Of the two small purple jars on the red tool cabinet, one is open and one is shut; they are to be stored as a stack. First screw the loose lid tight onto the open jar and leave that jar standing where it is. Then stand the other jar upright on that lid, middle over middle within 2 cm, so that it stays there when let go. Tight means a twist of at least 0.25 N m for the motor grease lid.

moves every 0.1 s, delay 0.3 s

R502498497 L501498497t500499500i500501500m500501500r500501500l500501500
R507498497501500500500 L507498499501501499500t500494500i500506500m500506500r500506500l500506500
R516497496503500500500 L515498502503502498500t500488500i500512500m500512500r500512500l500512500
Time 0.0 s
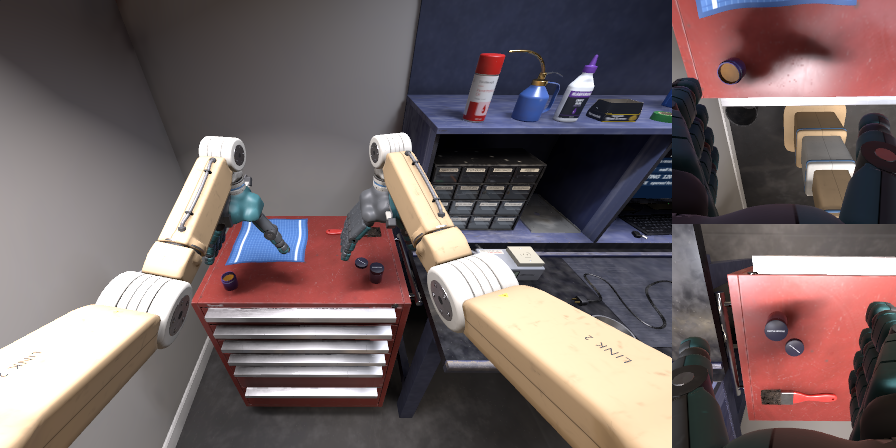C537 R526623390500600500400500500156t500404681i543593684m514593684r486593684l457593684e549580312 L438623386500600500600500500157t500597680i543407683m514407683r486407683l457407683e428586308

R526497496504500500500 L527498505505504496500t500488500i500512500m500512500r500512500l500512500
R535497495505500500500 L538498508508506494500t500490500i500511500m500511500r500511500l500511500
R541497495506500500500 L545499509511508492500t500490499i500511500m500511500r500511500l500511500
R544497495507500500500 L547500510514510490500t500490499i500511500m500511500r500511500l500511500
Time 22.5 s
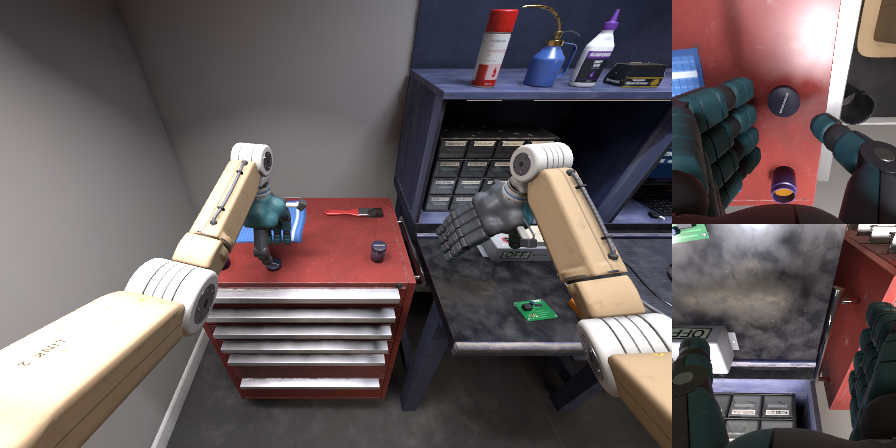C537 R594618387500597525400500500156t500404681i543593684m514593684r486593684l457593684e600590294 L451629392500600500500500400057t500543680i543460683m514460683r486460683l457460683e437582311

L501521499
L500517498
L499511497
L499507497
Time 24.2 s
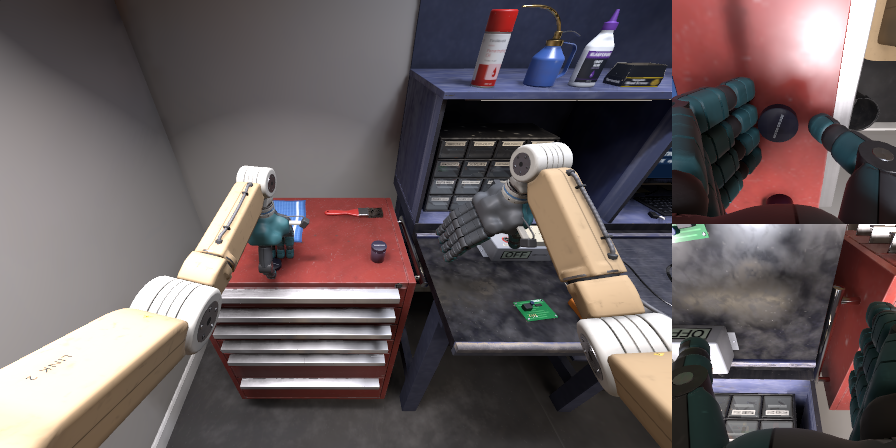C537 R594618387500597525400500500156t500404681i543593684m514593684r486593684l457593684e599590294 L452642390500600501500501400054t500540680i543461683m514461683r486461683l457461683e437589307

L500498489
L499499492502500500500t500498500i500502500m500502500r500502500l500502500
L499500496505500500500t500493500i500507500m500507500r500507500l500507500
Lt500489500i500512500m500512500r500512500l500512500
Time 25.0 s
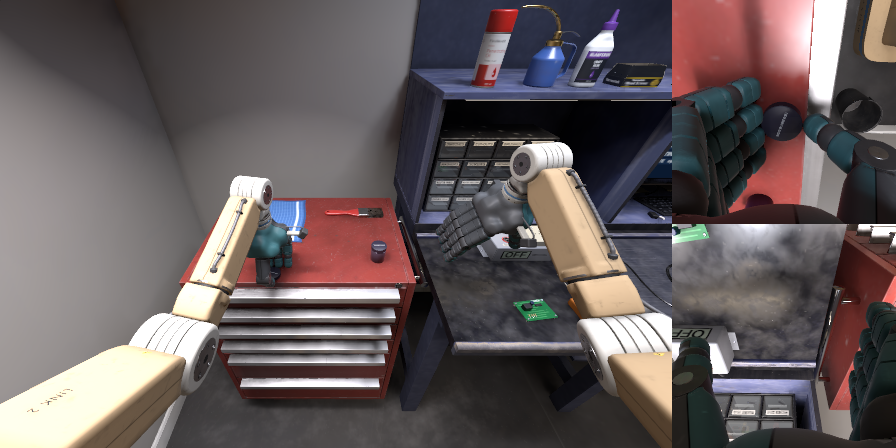C537 R594618387500597525400500500156t500404681i543593684m514593684r486593684l457593684e599590295 L452642382500600506501506400040t500534680i543469683m514469683r486469683l457469683e437600299

Lt500495499i500502500m500502500r500502500l500502500
Lt500496499
hold
hold
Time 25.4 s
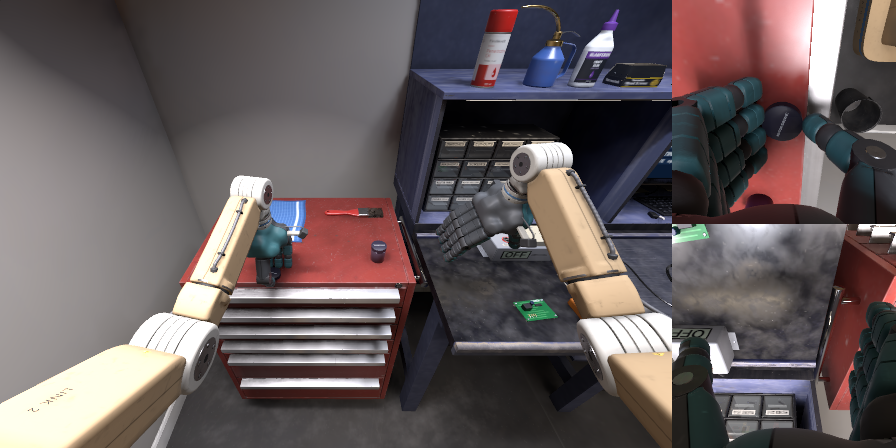C537 R594618387500597525400500500156t500404681i543593684m514593684r486593684l457593684e599590295 L452642382500600506501506400040t500534681i543468684m514468684r486468684l457468684e437600299

L499497498m500502499r500502499
L499495498
L499493500
L499491503
L499489507
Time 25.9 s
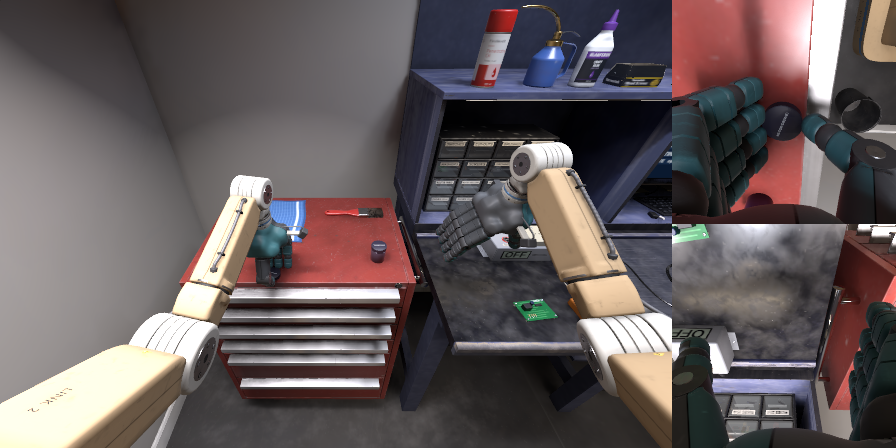C537 R594618387500597525400500500156t500404681i543593684m514593684r486593684l457593684e599590295 L452642382500600506501506400038t500533680i543469684m514469684r486469684l457469684e437600299

L499489511
L499489513
L499490511
L499493506
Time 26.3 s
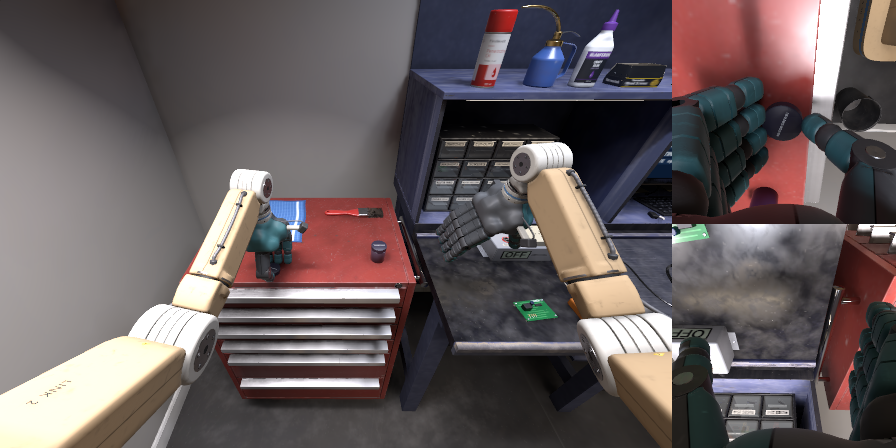C537 R594618387500597525400500500156t500404681i543593684m514593684r486593684l457593684e599590295 L452639384500600506501506400038t500533680i543469684m514469684r486469684l457469684e436597301

hold
hold
hold
L493491499500492499500
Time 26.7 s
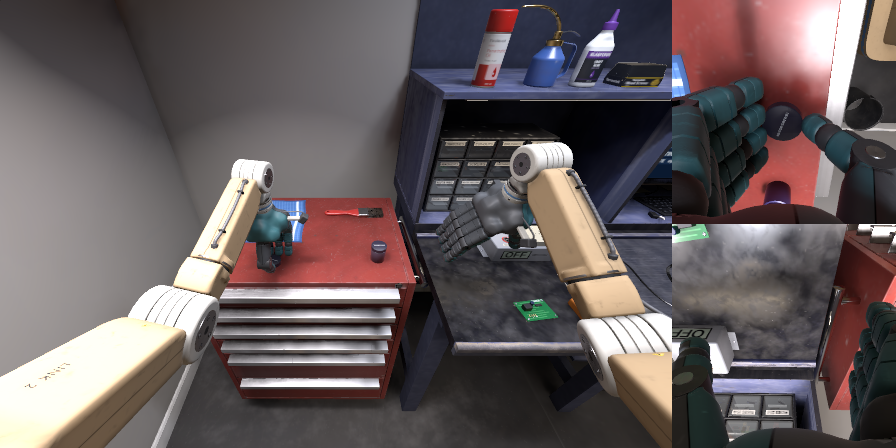C537 R594618387500597525400500500156t500404681i543593684m514593684r486593684l457593684e599590294 L452636389500600505501505400038t500533680i543469684m514469684r486469684l457469684e437591306

L487484500500483499500
L483480500500474499500
L484482499499467499500
L484484500499464499500
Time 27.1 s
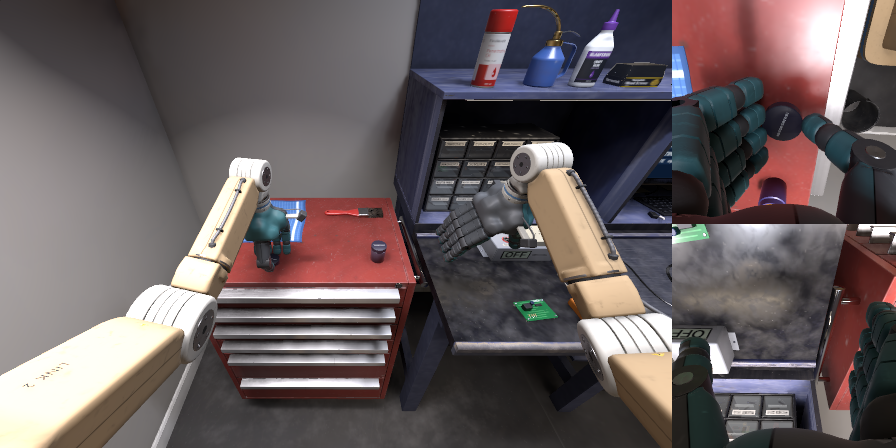C537 R594618387500597525400500500156t500404681i543593684m514593684r486593684l457593684e599590294 L451635389500600505505505400038t500533680i543469684m514469684r486469684l457469684e436591306

L485486500498464499500
L485487500499465499500
L486489500499465499500
L485491499499464500500
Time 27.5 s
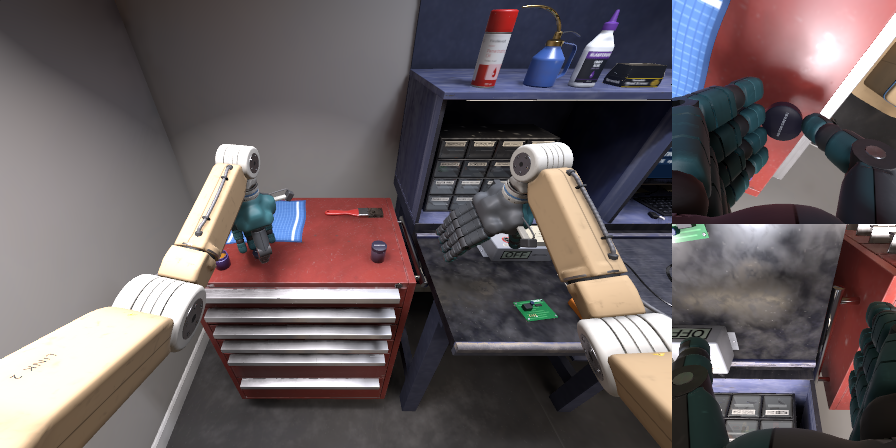C537 R594618387500597525400500500156t500404681i543593684m514593684r486593684l457593684e600590294 L443627390499600504555504417038t500533680i543469684m514469684r486469684l457469684e432587308

L484492500499464500500
L484493500499465500500
L484494500500465500500
L484495499500464501500
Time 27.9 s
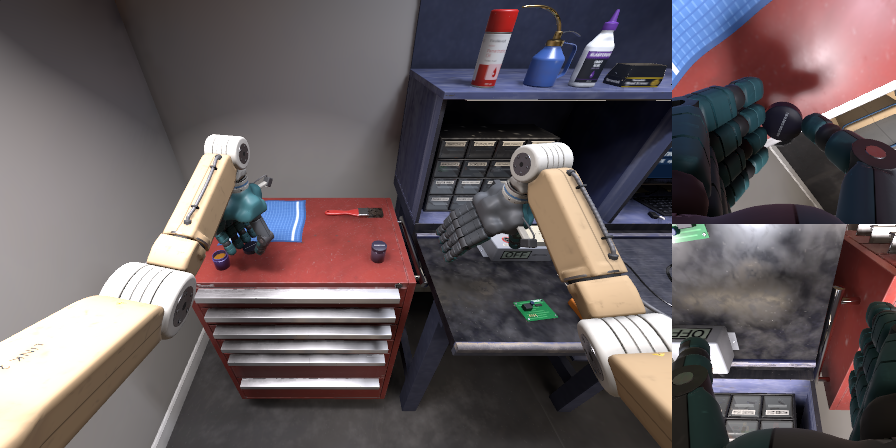C537 R594618387500597525400500500156t500404681i543593684m514593684r486593684l457593684e600590294 L437623391498600501590502457038t500533680i543469684m514469684r486469684l457469684e428583310

L484496499499464501500
L483497500499464501500
L483497500500465501500
L482497499500465501500
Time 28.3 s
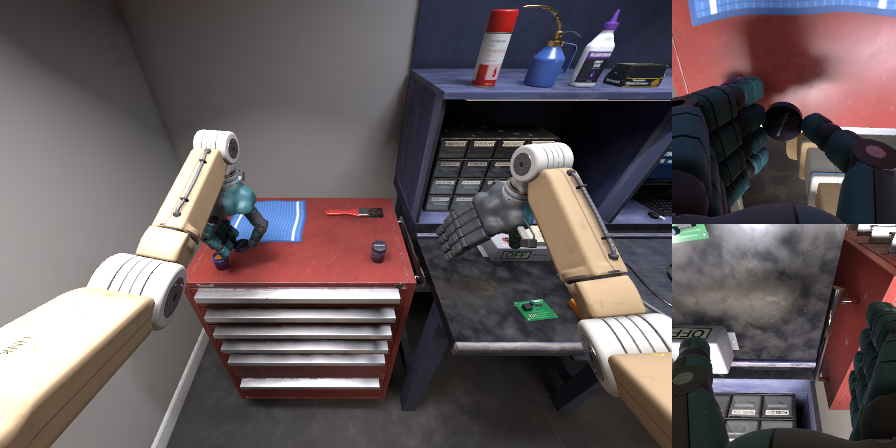C537 R594618387500597525400500500156t500404681i543593684m514593684r486593684l457593684e600590294 L431621391498600499599502510038t500533680i543469684m514469684r486469684l457469684e425580312

L481497499500464502500
L479498500500464502500
L477499500500466502500
L477500499500472501500
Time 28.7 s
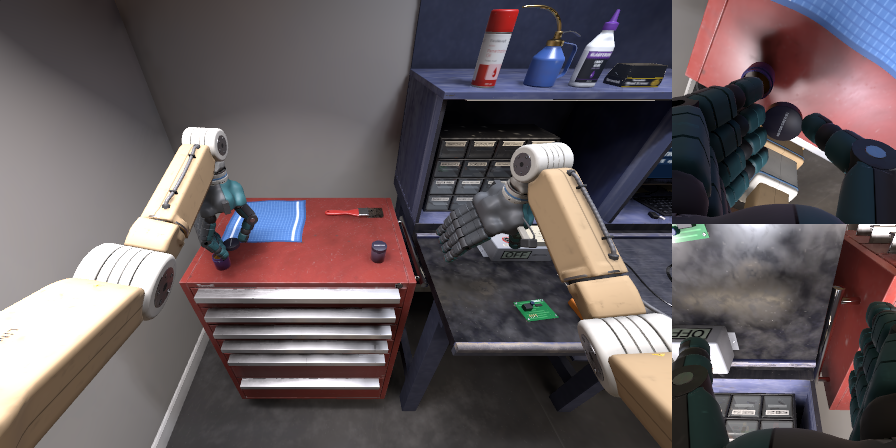C537 R594618387500597525400500500156t500404681i543593684m514593684r486593684l457593684e600590294 L424621392498600496580504560038t500533680i543469684m514469684r486469684l457469684e422576313

L480500499500480501500
L487499498500490501500
L496498497
hold
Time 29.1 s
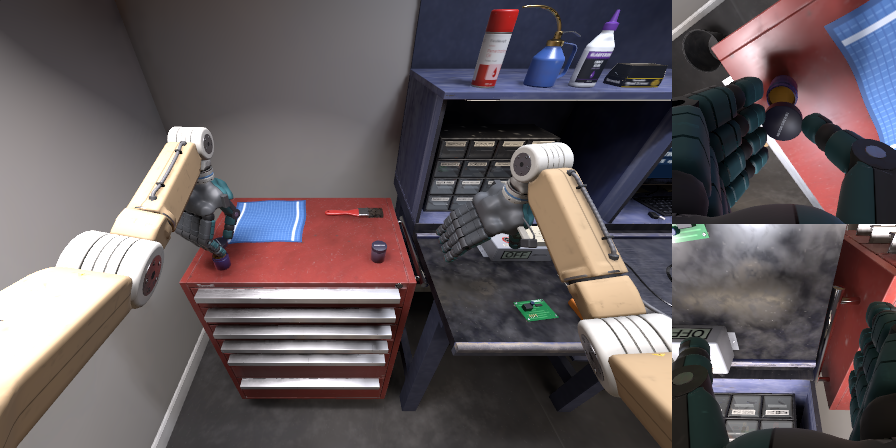C537 R594618387500597525400500500156t500404681i543593684m514593684r486593684l457593684e600590294 L414621393498600494544506590038t500533680i543469684m514469684r486469684l457469684e419571314

hold
hold
hold
hold
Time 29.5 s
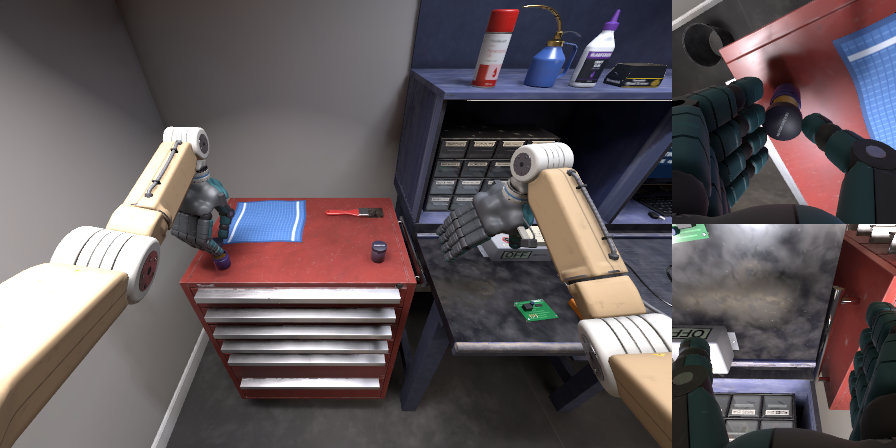C537 R594618387500597525400500500156t500404681i543593684m514593684r486593684l457593684e600590294 L412621394497600494539507592038t500533680i543469684m514469684r486469684l457469684e418569314

hold
L501499496
hold
L500498497
L499498497500499500500
L500503497
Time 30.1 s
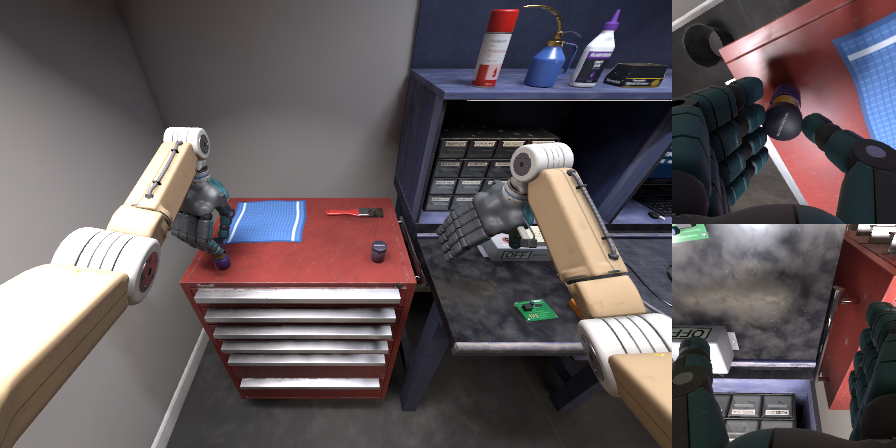C537 R594618387500597525400500500156t500404681i543593684m514593684r486593684l457593684e600590294 L412622394497600494539507592038t500533680i543469684m514469684r486469684l457469684e418570314

L500511496501500499500
L500516496
L500516496
L501513497501500500500
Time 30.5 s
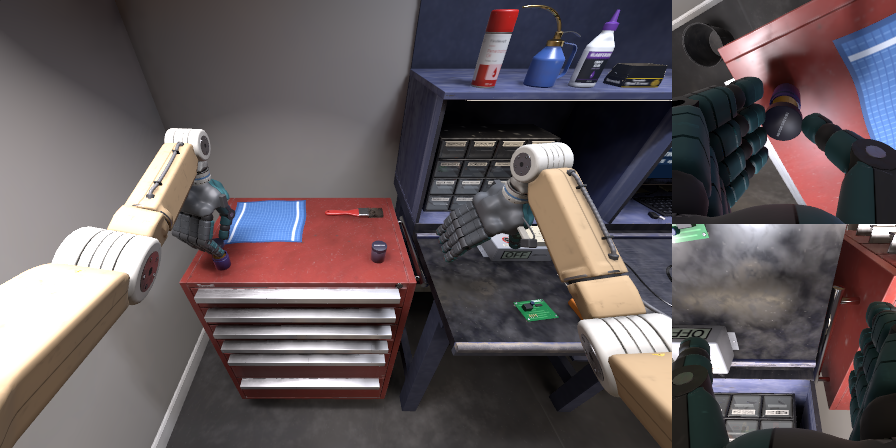C537 R594618387500597525400500500156t500404681i543593684m514593684r486593684l457593684e600590294 L413623394497600494539507592038t500533680i543469684m514469684r486469684l457469684e418569314

L500509496
L500505496
L500505497
L500505496
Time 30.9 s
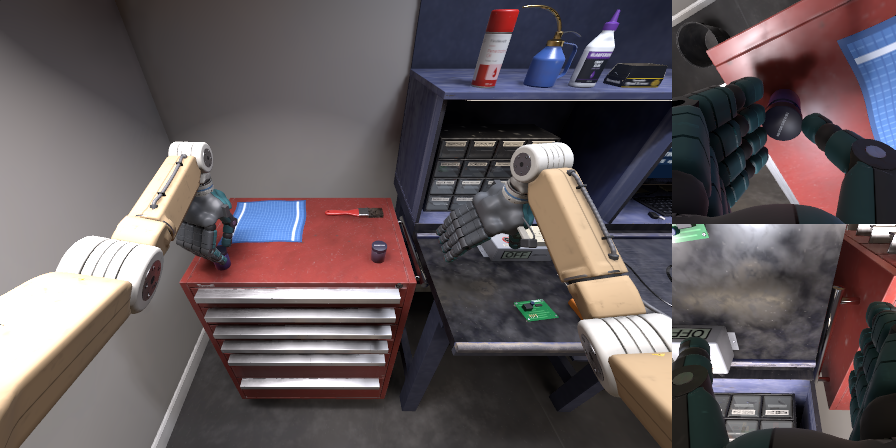C537 R594618387500597525400500500156t500404681i543593684m514593684r486593684l457593684e600590294 L413630394498600495539506592038t500533680i543469684m514469684r486469684l457469684e418573313

hold
hold
L500502496500512499500t500494499i500502499m500502499r500502499l500502499
L500503496500526499500t500486496i500506498m500506498r500506498l500506498
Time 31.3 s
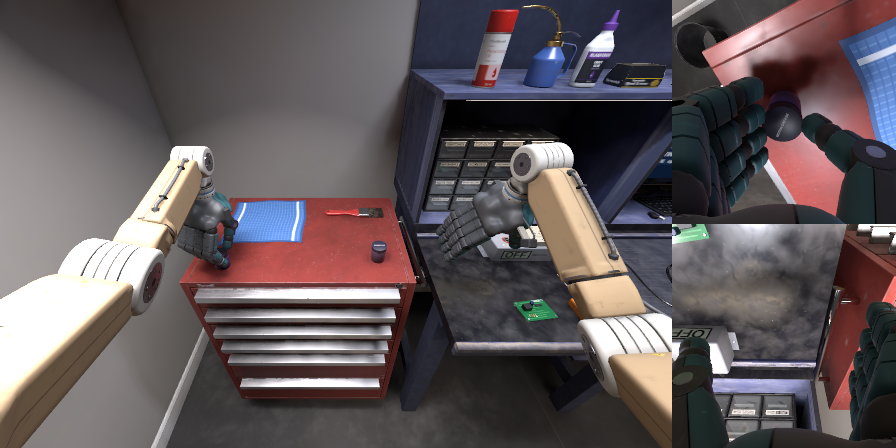C537 R594618387500597525400500500156t500404681i543593684m514593684r486593684l457593684e600590294 L413632394498600495539505592038t500533680i543469684m514469684r486469684l457469684e418574313

L500504496500538500500t500477492i500510497m500510497r500510497l500510497
L500505496500545500500t500473490i500512497m500512497r500512497l500512497
L500505495499549500500
L499505495499550500500
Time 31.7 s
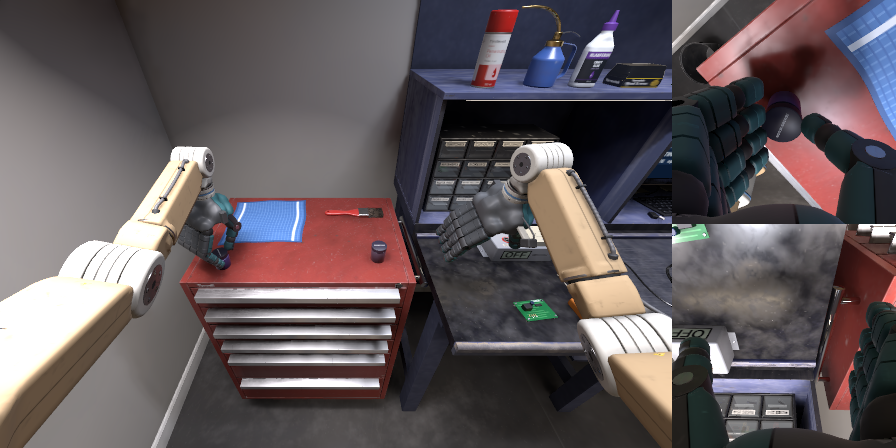C537 R594618387500597525400500500156t500404681i543593684m514593684r486593684l457593684e600590295 L413632394497600496561505579037t500532680i543470683m514470683r486470683l457470683e418574313

L499505496499550499500m500512497r500512497
L499505496499549499500
L498505496500549499500
L498505496500549499500
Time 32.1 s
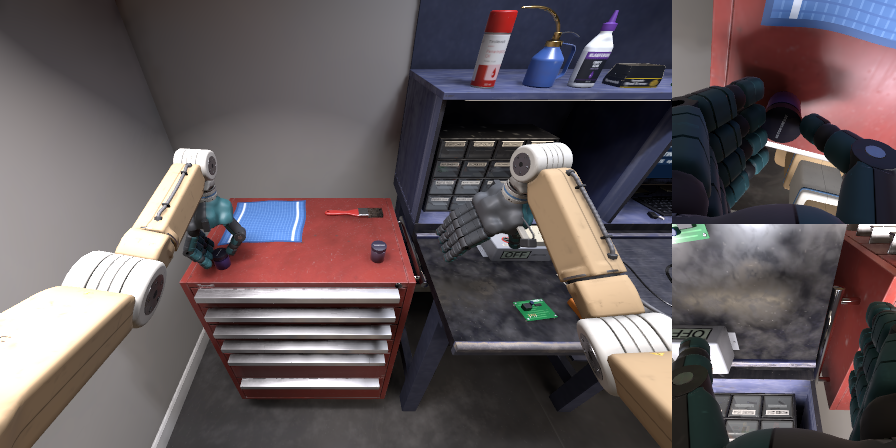C537 R594618387500597525400500500156t500404681i543593684m514593684r486593684l457593684e599590295 L413633394494600499598506518035t500531679i543470683m514470683r486470683l457470683e418578312

L498505496499549500500
L498505496499550500500
L499505496499550499500
L498505496499549499500
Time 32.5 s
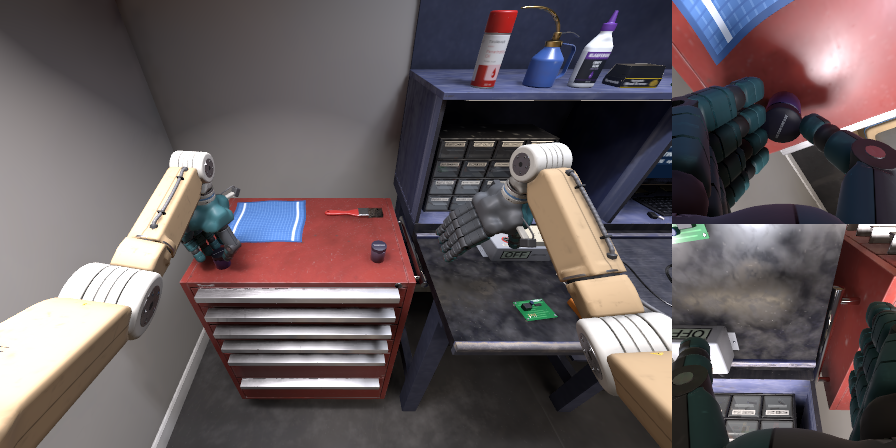C537 R594618387500597525400500500156t500404681i543593684m514593684r486593684l457593684e599590295 L413633394495600503585506447035t500531679i543470683m514470683r486470683l457470683e416582309

L498505496499549499500
L499505497499550500500
L499505497499550500500
L499505497498549500500
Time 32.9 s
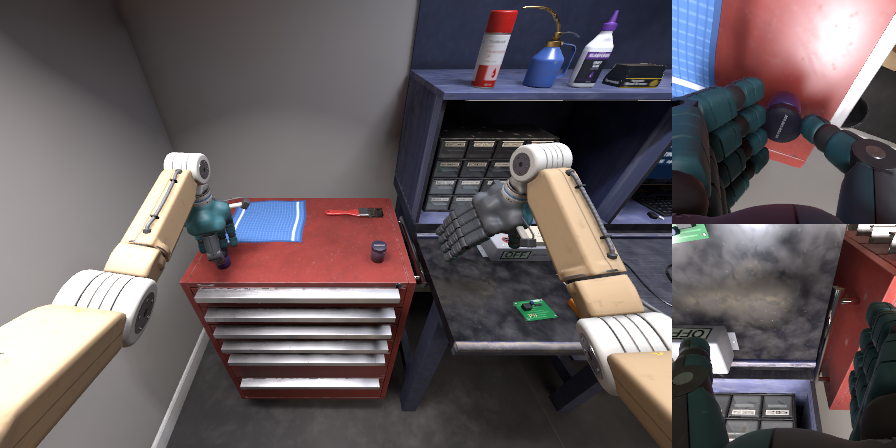C537 R594618387500597525400500500156t500404681i543593684m514593684r486593684l457593684e600590295 L412633393498600506536506407035t500531679i543470683m514470683r486470683l457470683e414584308

L498505497498549500500
L499505496499549500500
L499505496499549500500
L499505496499548500500
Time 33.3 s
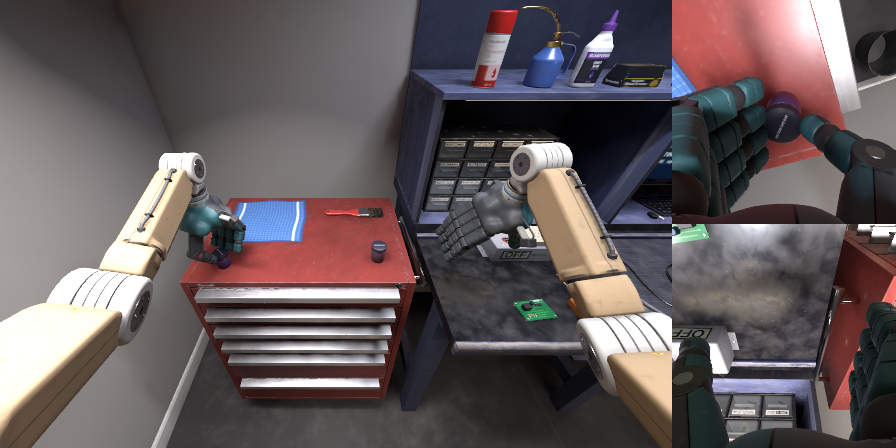C537 R594618387500597525400500500156t500404681i543593684m514593684r486593684l457593684e600590295 L412633394502600505454505411035t500531679i543470683m514470683r486470683l457470683e413583308

L499505496499544500500
L500505496499536500500
L500501496499520500500
L500498495499507501500t500481494i500509498m500509498r500509498l500509498
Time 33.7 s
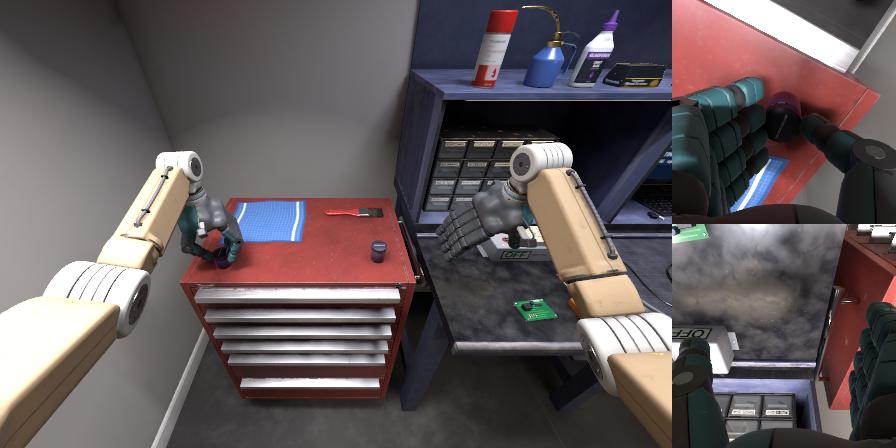C537 R594618387500597525400500500156t500404681i543593684m514593684r486593684l457593684e600590295 L412633394505600503407506464035t500531679i543470683m514470683r486470683l457470683e413580309

L499498496499501501500t500493498i500503499m500503499r500503499l500503499
Lt500501500i500499500m500499500r500499500l500499500
Lt500501500i500499500m500499500r500499500l500499500
Lt500502500i500498500m500498500r500498500l500498500
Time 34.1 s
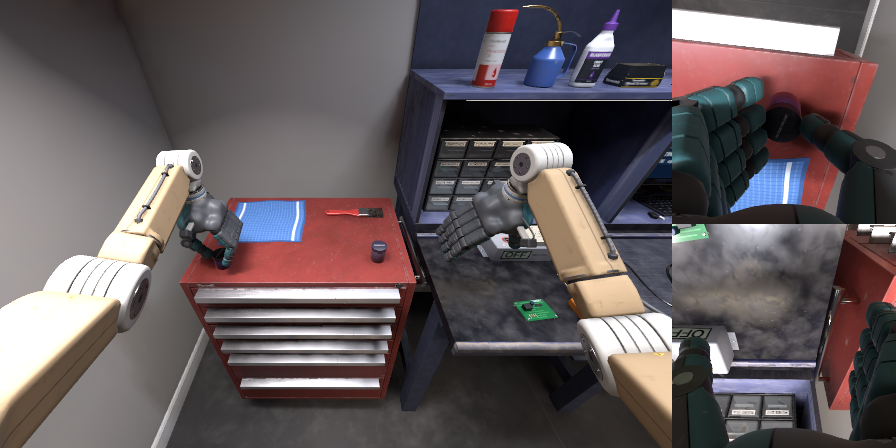C537 R594618387500597525400500500156t500404681i543593684m514593684r486593684l457593684e600590294 L412633393505600501401505489035t500531679i543470683m514470683r486470683l457470683e413578309

L500498497i500498500m500498500r500498500l500498500
Lt500501500m500498500r500498500
hold
L500496497
L501490497500500503500
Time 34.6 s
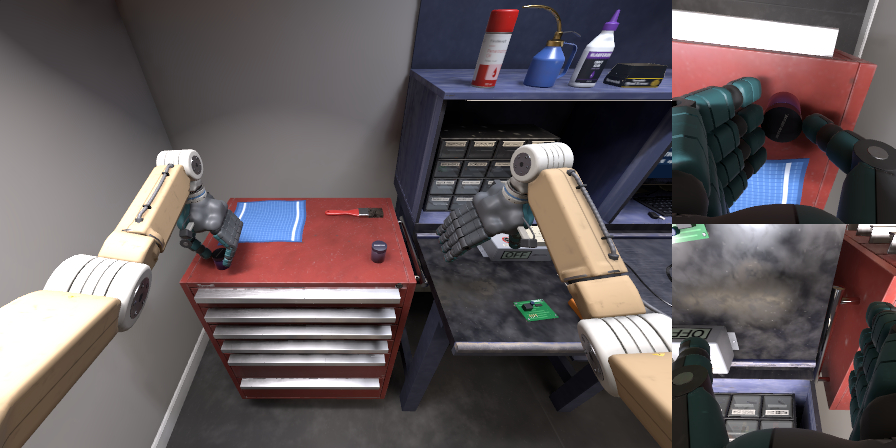C537 R594618387500597525400500500156t500404681i543593684m514593684r486593684l457593684e600590294 L412633393505600500401505489042t500534680i543467683m514467683r486467683l457467683e414578309

L502484498500500505500
L502487499500500504500t500501500
Lt500502500
L500498497t500503501
hold
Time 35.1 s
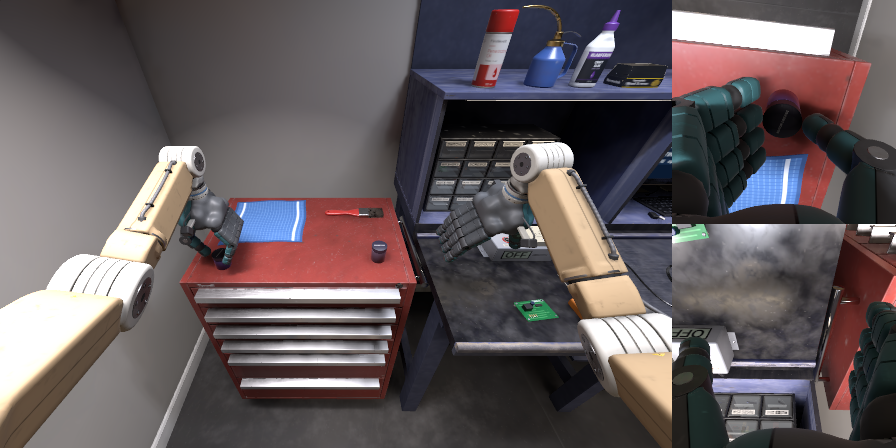C537 R594618387500597525400500500156t500404681i543593684m514593684r486593684l457593684e600590294 L412630393501600500401501489042t500534680i543466683m514466683r486466683l457466683e415578310

hold
L499499497t500498500i500503500m500503500r500503500l500503500
L498499497500500501500i500501500m500501500r500501500l500501500
Lt500489497i500504499m500504499r500504499l500504499
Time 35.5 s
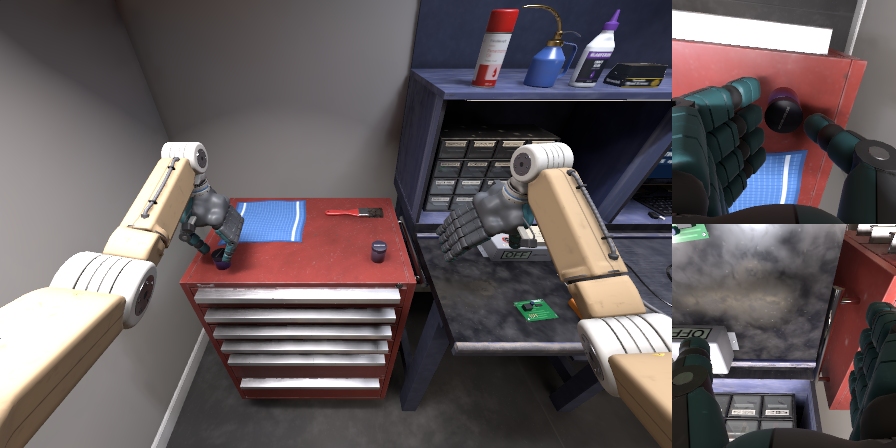C537 R594618387500597525400500500156t500404681i543593684m514593684r486593684l457593684e600590294 L413628393500600500401500489044t500535680i543466683m514466683r486466683l457466683e415578310

Lt500496500i500504500m500504500r500504500l500504500
Lt500492500i500509500m500509500r500509500l500509500
Lt500491501i500511500m500511500r500511500l500511500
Lt500495499i500501500m500501500r500501500l500501500
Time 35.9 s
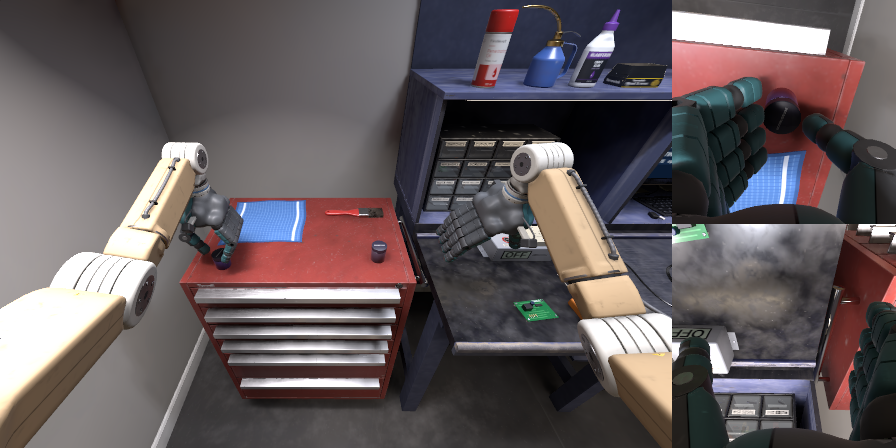C537 R594618387500597525400500500156t500404681i543593684m514593684r486593684l457593684e600590294 L412629393499600500401499489038t500532679i543469683m514469683r486469683l457469683e415578310

Lt500484495i500505498m500505498r500505498l500505498
Lt500498500i500503500m500503500r500503500l500503500
Lt500496499i500502500m500502500r500502500l500502500
Lt500490496i500505499m500505499r500505499l500505499
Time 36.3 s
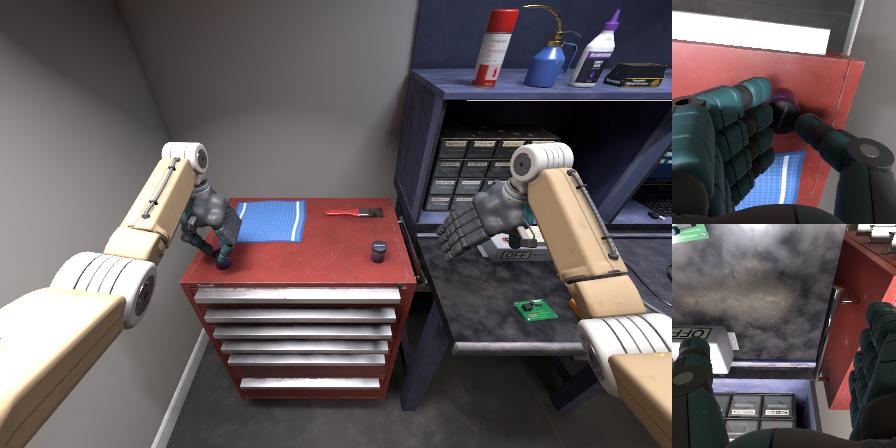C537 R594618387500597525400500500156t500404681i543593684m514593684r486593684l457593684e600590294 L412629393499600500401499489023t500525680i543476683m514476683r486476683l457476683e415578310

Lt500502502i500502501m500502501r500502501l500502501
Lt500497500i500502500m500502500r500502500l500502500
Lt500506503i500499501m500499501r500499501l500499501
Lt500498500i500501500m500501500r500501500l500501500
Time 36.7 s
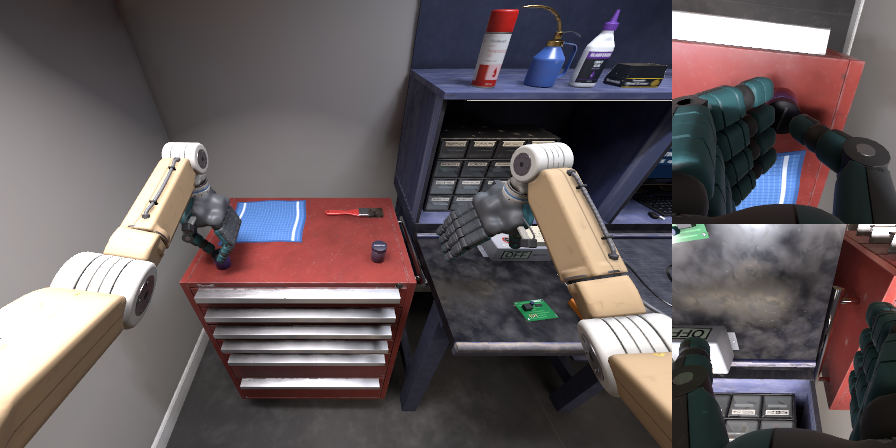C537 R594618387500597525400500500156t500404681i543593684m514593684r486593684l457593684e600590294 L412629393499600500401499489011t500517677i543480682m514480682r486480682l457480682e415578310

Lt500504502i500500501m500500501r500500501l500500501
L500502497
L500506497
L500507497500504500500
L499508497500509500500i500499500m500499500r500499500l500499500
L499510497499513500500
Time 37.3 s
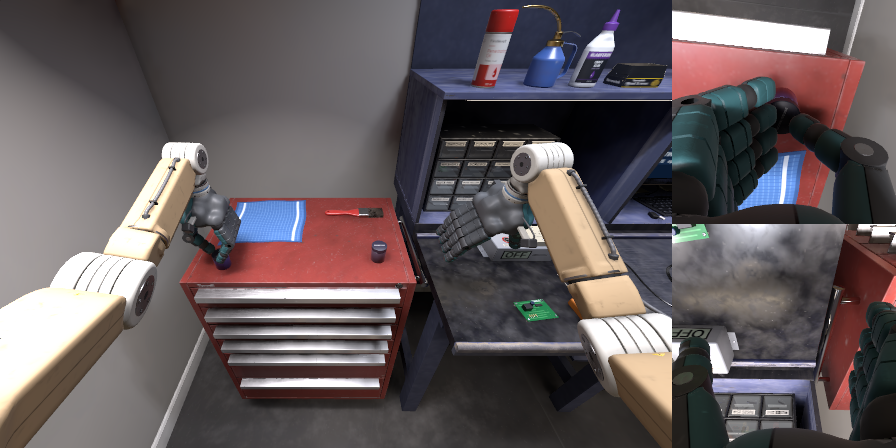C537 R594618387500597525400500500156t500404681i543593684m514593684r486593684l457593684e600590294 L412629393499600500401499489013t500520679i543481683m514481683r486481683l457481684e415578310

L498512497499516500500
L498513496499517500500m500497501r500497501
L497515496500517501500
L497515496500517501500m500496502r500496502
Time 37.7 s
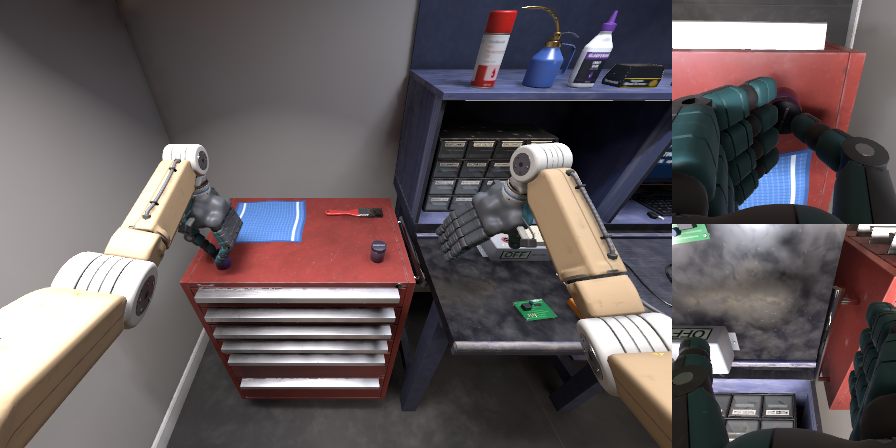C537 R594618387500597525400500500156t500404681i543593684m514593684r486593684l457593684e599590295 L412629394499600501400499501013t500522680i543483683m514483683r486483683l457483683e415578311

L498516496499517501500
L498516496499515501500m500496502r500495502
L498516496500512501500m500495502
L497516496500507501500
